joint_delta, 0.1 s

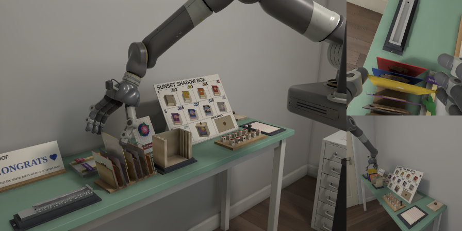R joints -69 53 -14 76 43 48 -22, 346 712 187, -16 50 -85, 85 50 13, 104, tips 0 -69 176, 30 59 178, 0 59 178, -30 65 178. Torso joints 829. Camera -643 906 538, 88 -38 -29, -39 -92 -1

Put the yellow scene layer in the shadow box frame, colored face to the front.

R472451475521482494552485t500505501i500500500m500500500r500493500
